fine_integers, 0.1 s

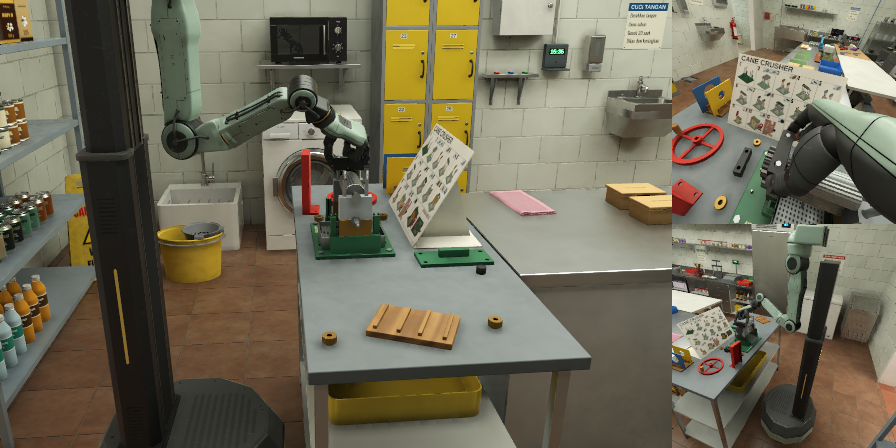R 487 42 1072, -2 46 -89, 100 3 -1, 50, tips 19 13 149, 19 111 151, 8 54 76, -14 51 67. Base. Camera 351 -1577 1460, 6 94 -33, 100 -7 0
48665,4153,107150,-19290,-19748,-4554,5042,1940,1265,14861,1902,11075,15139,810,5359,7629,-1380,5145,6744,0,0,0

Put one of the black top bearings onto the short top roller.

48571,4143,106742,-19297,-19761,-4564,3528,2096,3210,14661,1987,9529,15274,811,5311,7656,-1379,5154,6747,0,0,1
